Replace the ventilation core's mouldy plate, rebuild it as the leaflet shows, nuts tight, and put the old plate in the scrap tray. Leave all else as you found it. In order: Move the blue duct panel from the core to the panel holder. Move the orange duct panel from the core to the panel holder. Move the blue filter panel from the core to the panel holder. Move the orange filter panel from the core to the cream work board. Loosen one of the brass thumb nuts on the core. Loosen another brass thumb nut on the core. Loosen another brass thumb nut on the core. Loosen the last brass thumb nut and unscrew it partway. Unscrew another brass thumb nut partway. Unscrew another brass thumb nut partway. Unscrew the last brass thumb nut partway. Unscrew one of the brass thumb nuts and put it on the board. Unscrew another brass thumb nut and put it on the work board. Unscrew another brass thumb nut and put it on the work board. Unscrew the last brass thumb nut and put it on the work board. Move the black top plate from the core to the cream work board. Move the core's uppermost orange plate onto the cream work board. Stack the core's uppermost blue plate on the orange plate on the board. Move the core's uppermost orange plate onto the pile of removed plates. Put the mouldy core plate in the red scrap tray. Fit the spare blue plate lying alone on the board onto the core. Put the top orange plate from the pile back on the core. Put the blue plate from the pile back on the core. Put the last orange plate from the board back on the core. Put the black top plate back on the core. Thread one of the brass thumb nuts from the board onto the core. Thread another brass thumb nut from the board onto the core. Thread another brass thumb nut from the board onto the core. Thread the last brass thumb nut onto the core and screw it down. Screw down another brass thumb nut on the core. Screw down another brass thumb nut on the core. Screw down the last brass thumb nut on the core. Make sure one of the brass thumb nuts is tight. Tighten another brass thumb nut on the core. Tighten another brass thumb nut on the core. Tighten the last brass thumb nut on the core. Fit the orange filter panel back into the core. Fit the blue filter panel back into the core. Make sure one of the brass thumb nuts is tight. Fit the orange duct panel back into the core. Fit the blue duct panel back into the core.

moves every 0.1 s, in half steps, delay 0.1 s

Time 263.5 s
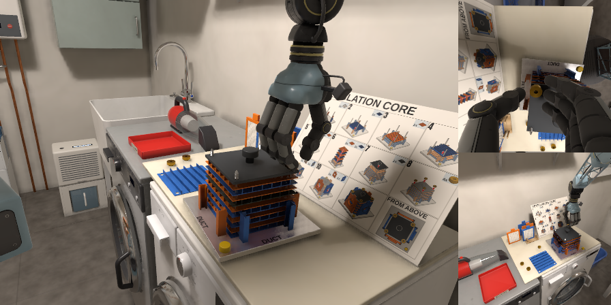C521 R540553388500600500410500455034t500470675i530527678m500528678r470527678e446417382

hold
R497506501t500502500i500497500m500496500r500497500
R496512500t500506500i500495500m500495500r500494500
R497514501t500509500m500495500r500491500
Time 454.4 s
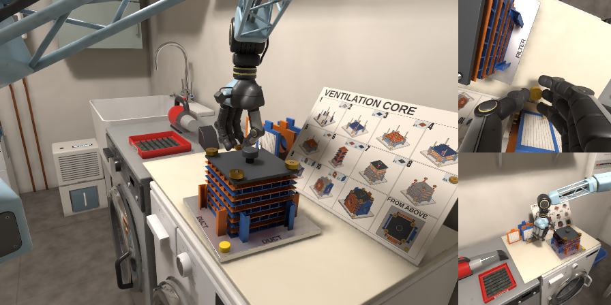C521 R516567443498600502425498567021t500480675i530515676m500524679r470516676e513467332

R509464477499418502500e508520470
R510464475499420502500e507520472
R511464476499420502500e508518474
R511464476499420502500e507518476
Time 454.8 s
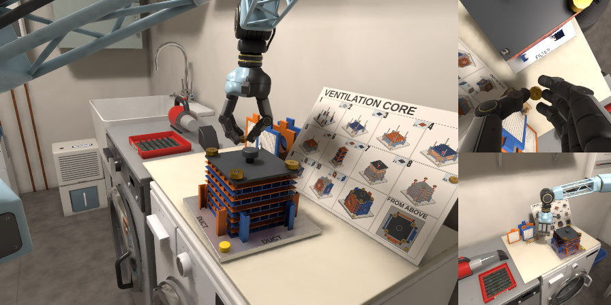C521 R518559438497600500401497512021t500480675i530515676m500524678r470515676e515471325

R510466475499418502500e507518481
R508466474499418502500e507518481
R509468473499420502500e507518481
R513472470499420502500e505518480
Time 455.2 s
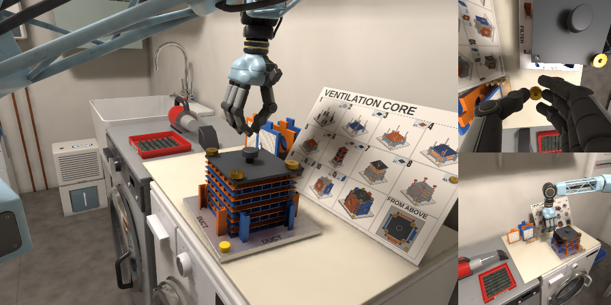C521 R520552433496600498412496453021t500480675i530515676m500524678r470515676e517475319

R514476469497420501500e503516479
R513478466497418501500e503516479
R512482468497428501500e503516479
R508490479497456501500
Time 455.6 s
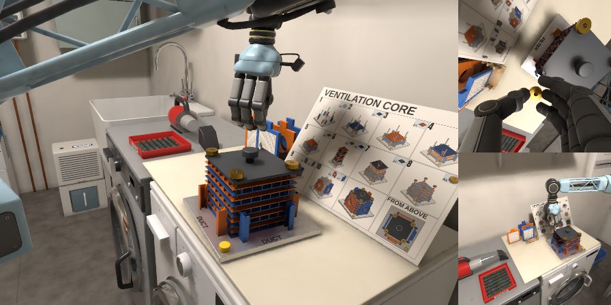C521 R523546426497600496454495412021t500480675i530515676m500524678r470515676e518479314

R502498492500482500500
R499500497500492500500
R500500496498494499500
R502500497498494499500
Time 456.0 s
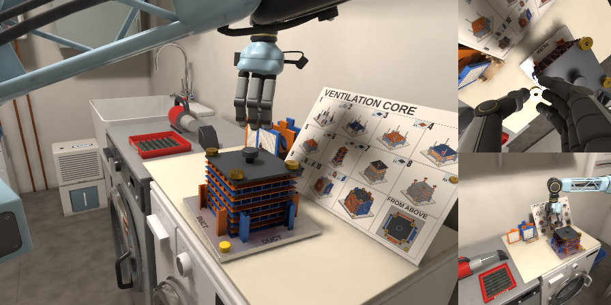C521 R524546424498600495468494405021t500480675i530515676m500524678r470515676e518480312

R501500498500494500500t500507498m500487496
R502498497500494500500
R502498497500492500500
R501500498500492500500
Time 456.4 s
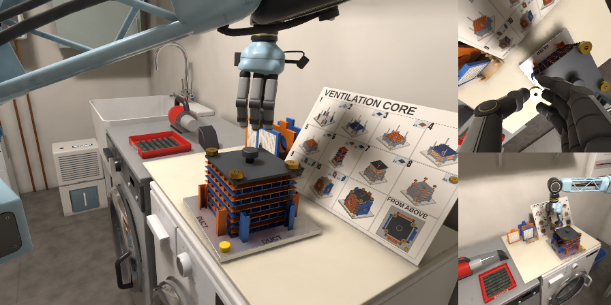C521 R524545423498600494473494404021t500479675i530515676m500523678r470515676e518480312

R500500496500494500500
R500500496500494500500
R500500496500492500500
R502500497499492502500
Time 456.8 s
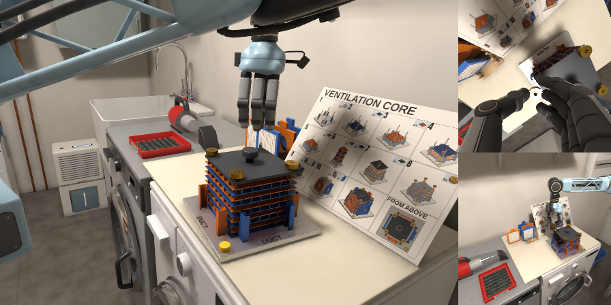C521 R524546422499600494478494403021t500479675i530515676m500523678r470515676e518480311

R502498497499494502500
R501498498500494500500
R499500497500494500500e504510498
R500500496500492500500e504514498
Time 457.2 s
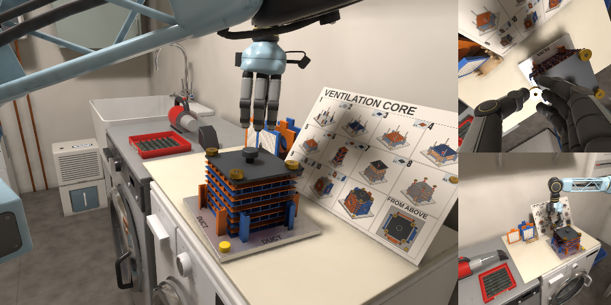C521 R525545422499600494483494402021t500479675i530515676m500523678r470515676e518481311

R502500497500492500500e504512498
R502498497500494500500e504512498
R502498497500494500500e504512498
R499500497498492499500e508526502
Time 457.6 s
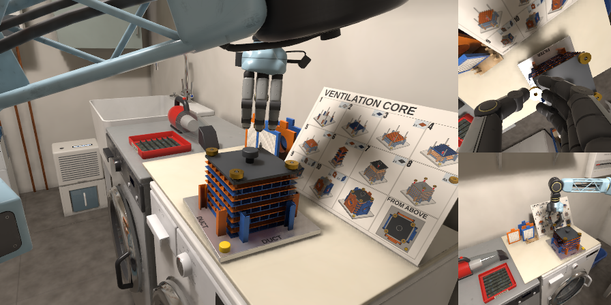C521 R525545421499600494488494401021t500479675i530515676m500523678r470515676e519484310

R495498501498490499500e521570512
R495498504500490500500e527604520
R499500502500490500500e526620527
R503500495e521628528
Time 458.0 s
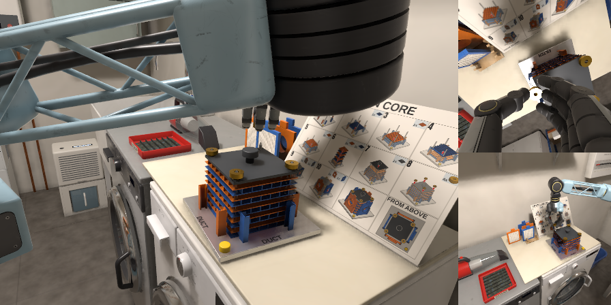C521 R525545421499600494495494400021t500479675i530515676m500523678r470515676e523497312

R506504490e513616526
R505506491e508568518
hold
hold
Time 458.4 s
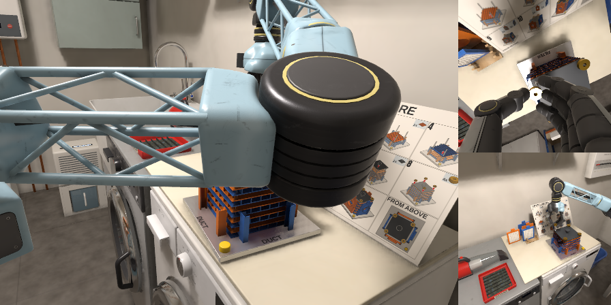C521 R526545419499600494497494400021t500479675i530514676m500523678r470515676e525519316

Rt500507498m500486495r500499500
hold
hold
hold
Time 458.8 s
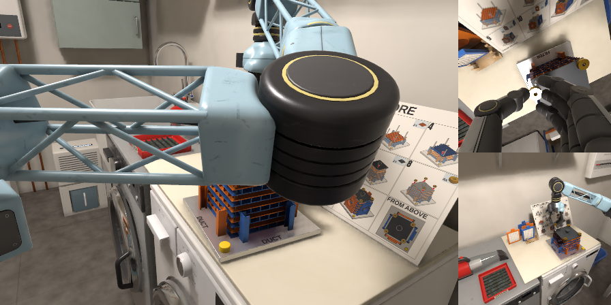C521 R526545419500600493497493400021t500479675i530514676m500523678r470514676e525519317

R499502497499500502500
R501502494501500503500
R502504492501500503500
R502504492501502503500
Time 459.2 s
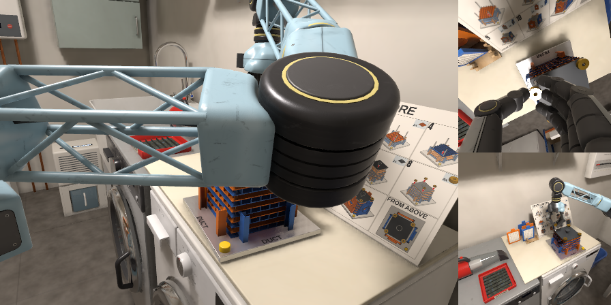C521 R526546419499600494497494400021t500479675i530514676m500523678r470514676e525519316

R500506496
R499508497e500512496
R501510498e500514500
R500510500
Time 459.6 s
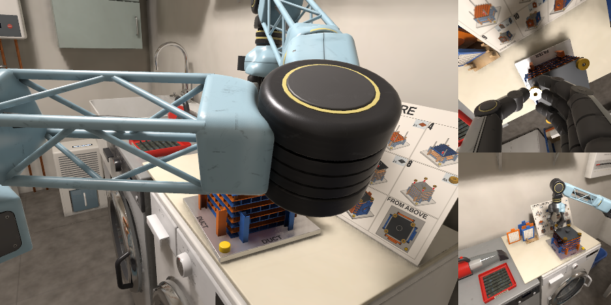C521 R526548418497600494496494400021t500479675i530514676m500523678r470514676e525521315

R500510500
R500510500
R501506498
hold
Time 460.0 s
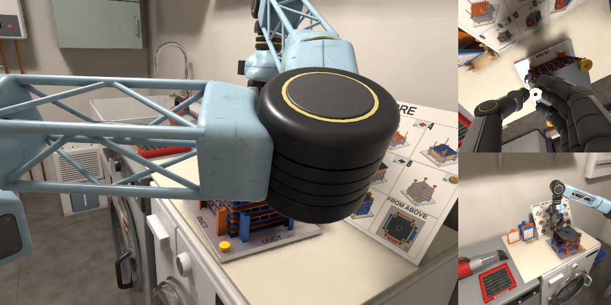C521 R526550418498600494496494400021t500479675i530514676m500523678r470514676e525523315

hold
hold
R497486501e500480496
R498472499e499464497
R500468500e499464497
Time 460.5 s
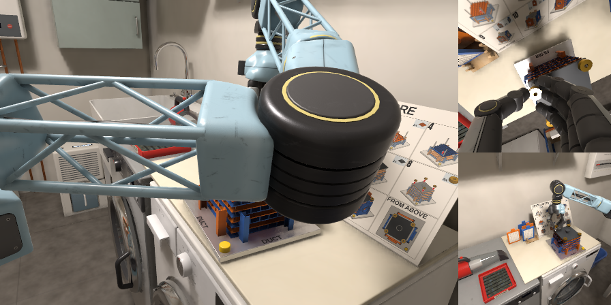C521 R526549418497600494496494400021t500479675i530514676m500523678r470514676e525521314

R502476501e500480504
R499486502e500492500
hold
hold
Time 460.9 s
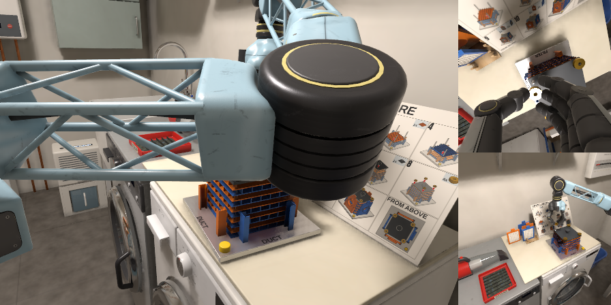C521 R526544418497600494496494400021t500479675i530514676m500523678r470514676e525516314

R500500500
R500498500
R501502503501500503500e501514503
R502506504502500504500e503528506
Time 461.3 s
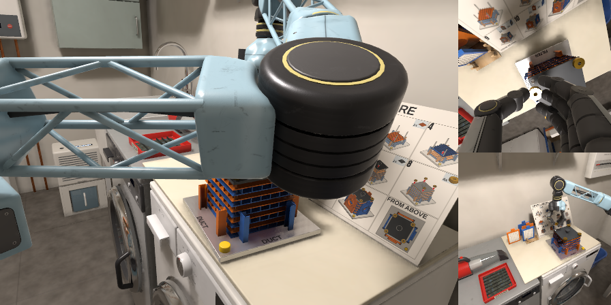C521 R526544418497600494496494400021t500479675i530514676m500523678r470514676e525516314

R502508504e501526505
R502510501e500514500
R500512500e499510497
R501510498e500512500
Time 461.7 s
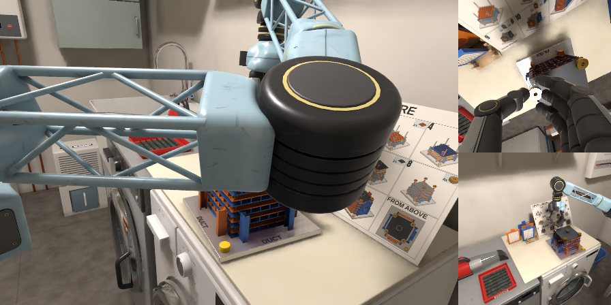C521 R526545418496600495496495400021t500479675i530514676m500523678r470514676e525520315

R500510500
R500512500
R500510500
R498512499e499514497
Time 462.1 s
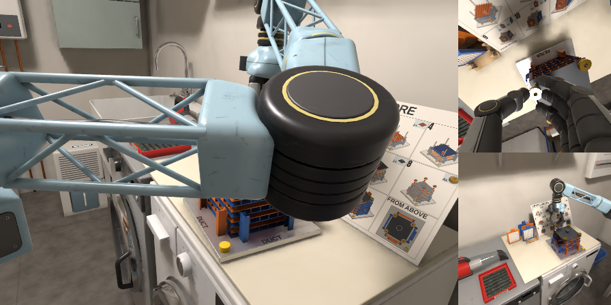C521 R526548418496600495496495400021t500479675i530514676m500523678r470514676e525522315

R500512500e499516497
R500512500e499514497
R501510498500502500500e499512497
R500510500e499512497
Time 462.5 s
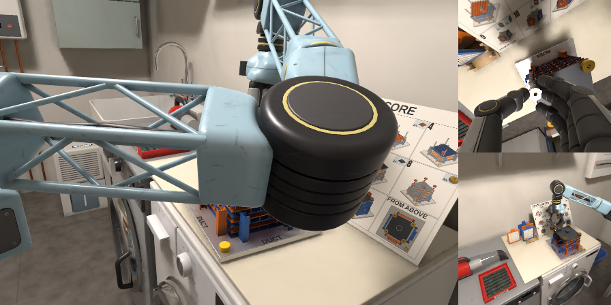C521 R526551418496600495496495400021t500479675i530514676m500523678r470514676e525525315

R500512500e499512497
R498512499e499510497
Re500504500
hold
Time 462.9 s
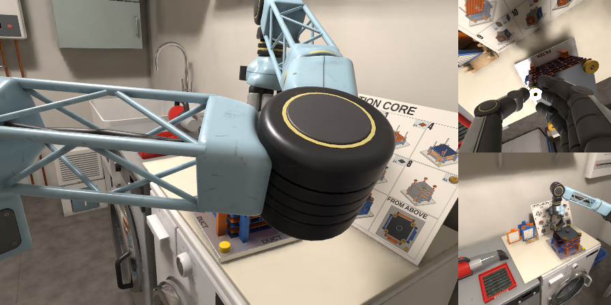C521 R526553418496600495495495400021t500479675i530514676m500523678r470514676e525528314

hold
hold
R500500500
hold
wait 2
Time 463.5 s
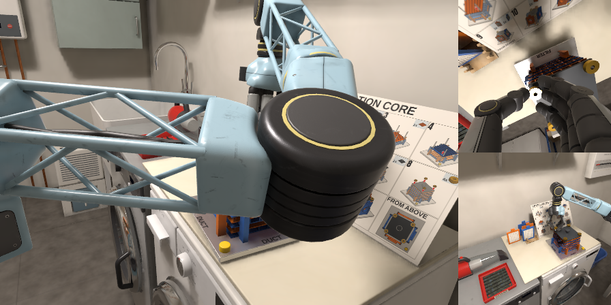C521 R526553418496600495495495400021t500479675i530514676m500523678r470514676e525528315

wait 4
R500484500
R500472500e501466498
R500468500
R500474500
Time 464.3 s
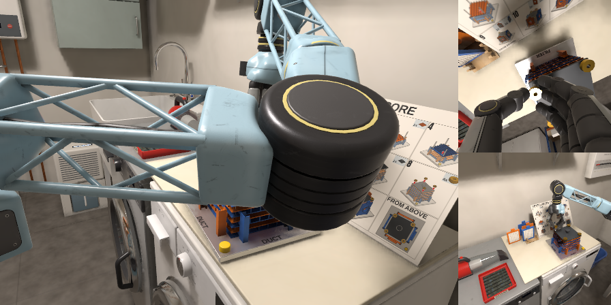C521 R526549418496600495495495400021t500479675i530514676m500523678r470514676e525524314

R500486500
hold
hold
hold
hold
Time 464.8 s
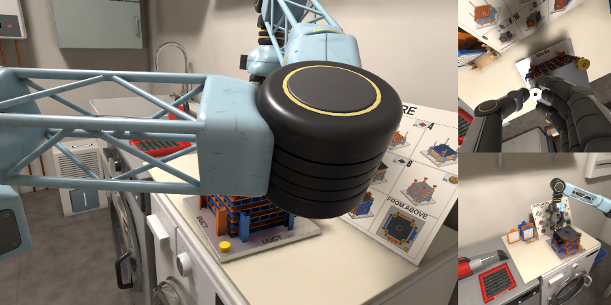C521 R526547418496600495495495400021t500479675i530514676m500523678r470514676e525521314

R499502502e500492496
R499506502501500498500e500492493
R499508502
R500510500
R500510500
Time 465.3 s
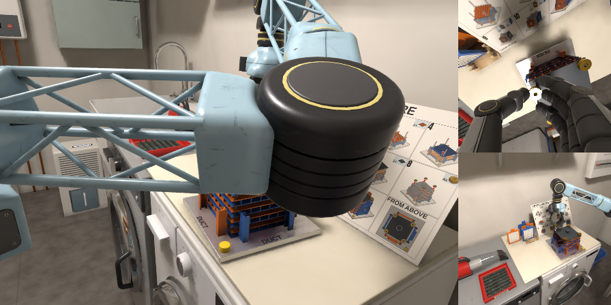C521 R526548418496600495495495400021t500479675i530514676m500523678r470514676e525520314

R500510500e500514500
R500508500e500518500
R499510502
R497510501
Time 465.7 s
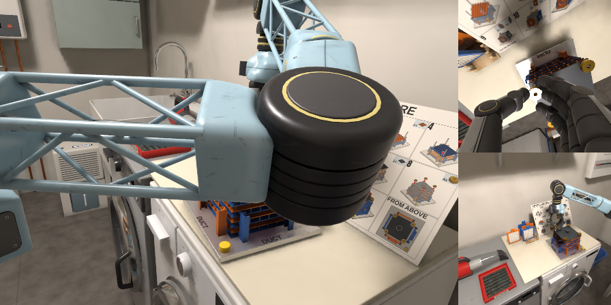C521 R527550418496600496495495400021t500479675i530514676m500523678r470514676e525523314

R498512499
R500510500e499516497
R500508500
R500510500
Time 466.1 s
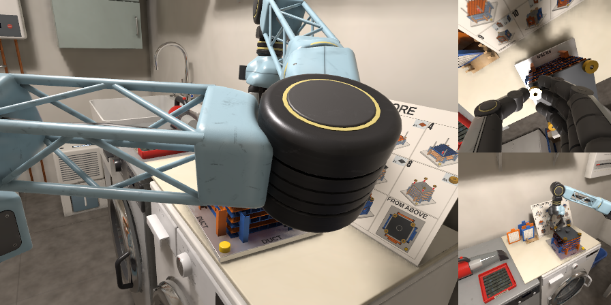C521 R526553418496600496495495400021t500479675i530514676m500523678r470514676e525525313

R500510500
R500510500e500518504
R500510500e499524502
R500510500e499522502
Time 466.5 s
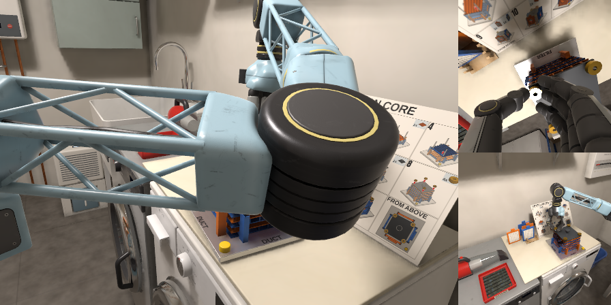C521 R526555418496600495495495400021t500479675i530514676m500523678r470514676e525527314

R500508500e499516502
hold
hold
R500500500
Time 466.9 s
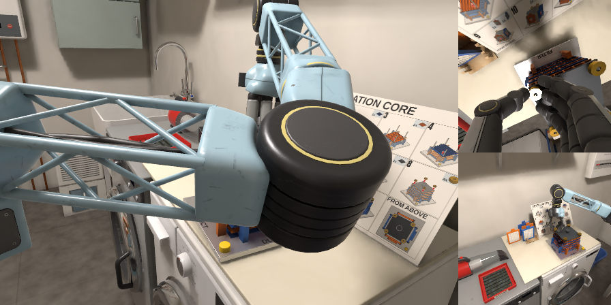C521 R526556418496600496495495400021t500479675i530514676m500523678r470514676e525531314

hold
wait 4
R500500500501520498500e500476484
R500502500505544496500e498442467
R501500498505560496500e497434461
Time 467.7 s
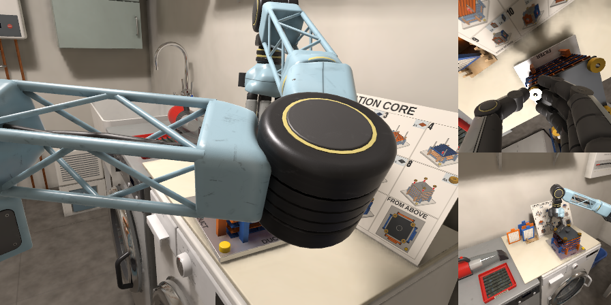C521 R526556418497600496485496401021t500479675i530514676m500523678r470514676e525528313

R502500497502568497500
R501502498502572497500e497484485
R501502498502576497500e498500487
R502500497501580498500e498498487
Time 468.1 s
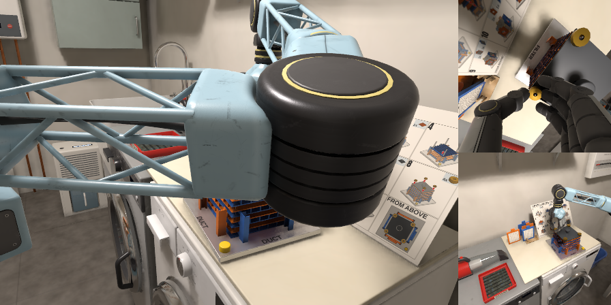C521 R526556418499600499439499421020t500478676i530514676m500522678r470514676e524518308

R502502497501582498500e499492495
R502500497501584498500e499492495
R502500497500584500500e499490495
R500502496500584500500e499492495
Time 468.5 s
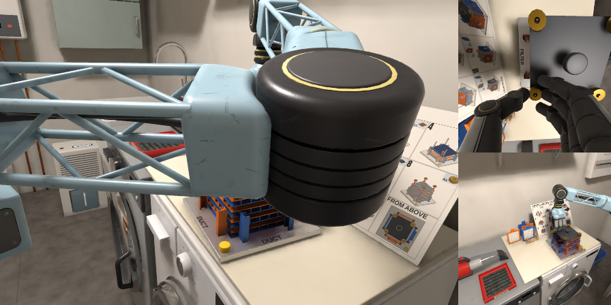C521 R527556418500600500405500470021t500478676i530514676m500522678r470514676e524517306

R500500496498584499500e499490497
R500500496498584499500
R500502496500584500500e498488492
R500500493500584500500e498494492
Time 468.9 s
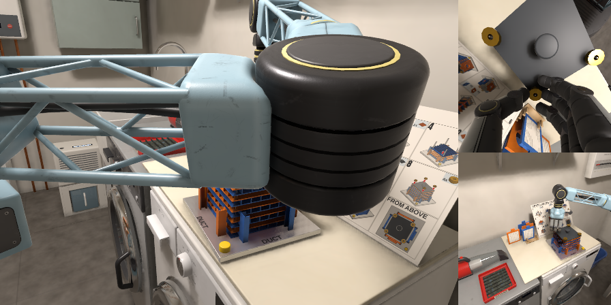C521 R526556417500600500405500531021t500478676i530514676m500522678r470514676e524514305

R499500495500584500500e498492492
R499500495500584500500e498490492
R499500495500584500500e498488492
R499500495498584499500e498486492
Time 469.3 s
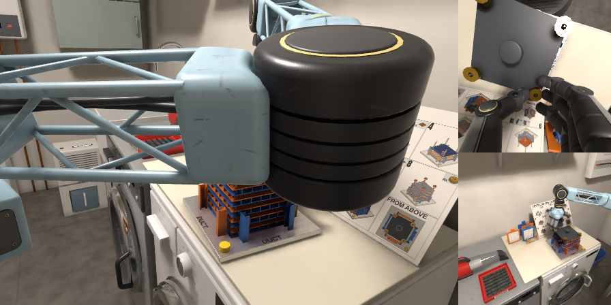C521 R526556417500600500441500581021t500479676i530514676m500523678r470514676e523513304

R498500496498584499500e499488495
R498500496500584500500i500499500
R498500496500584500500e498484496
R498500496500584500500
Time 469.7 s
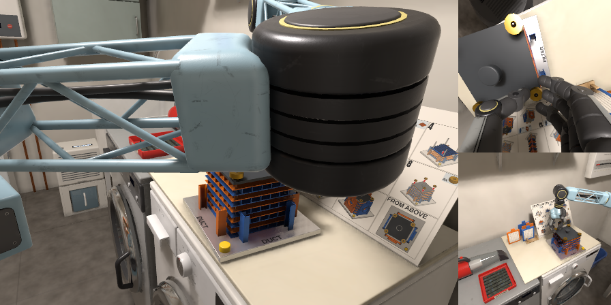C521 R526556417500600500499500600021t500480675i530514676m500524678r470514676e523509303

R497500498500584500500t500506498e498486496
R497500498500586500500e498488499
R497500498499584502500
R497500498499584502500m500484495e497480501
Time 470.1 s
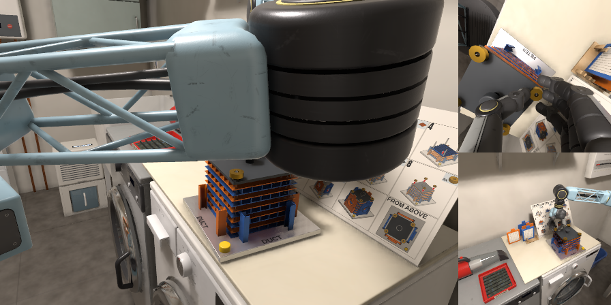C521 R525556417500600500558500581021t500480675i530514676m500524678r470514676e523506303

R498500499500584500500m500485496e498486496
R498500499500584500500e497484501
R498500499500584500500m500484495e497480498
R498500499500584500500e497480498
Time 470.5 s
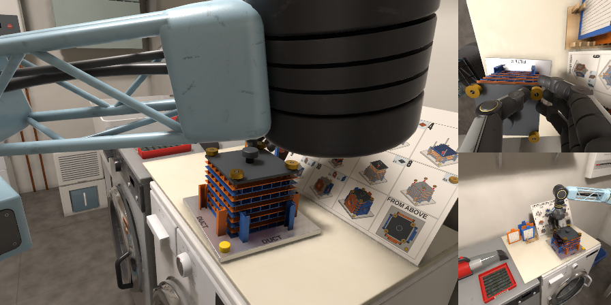C521 R525556417500600500595500532021t500480675i530514676m500525678r470514676e522502302

R498500499500584500500e497480498
R498500499499584502500
R500500500499584502500e496478500
R501500498500586500500e496482500
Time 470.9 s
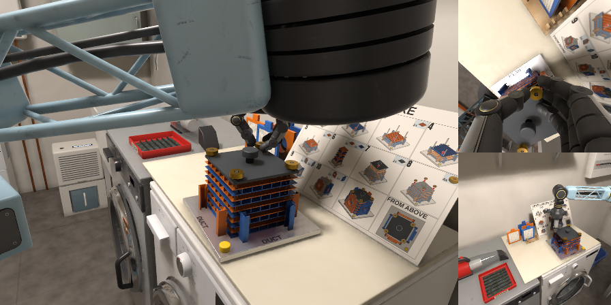C521 R525556418500600500596500471021t500480676i530514676m500524678r470514676e521497303

R499500497500586500500
R498500499500584500500e494474499
R498500499500584500500e496480500
R499500497500568500500
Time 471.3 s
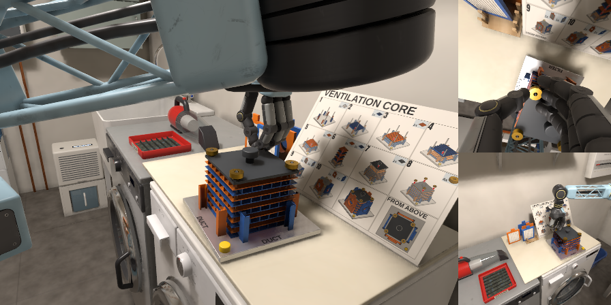C521 R526556418500600500560500420021t500479676i530514676m500523678r470514676e520492302

R498500499500538500500
R498500499500518500500
R498500499500512500500e500502500
R498500499500512500500
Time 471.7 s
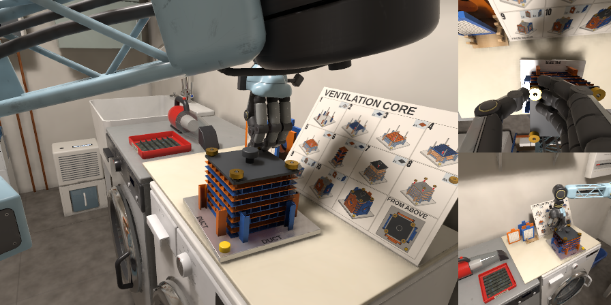C521 R526556418500600500536500407021t500478676i530514676m500522678r470514676e519488302

R498500499500512500500
R498500499500510500500
R498500499500510500500
R498500499500512500500
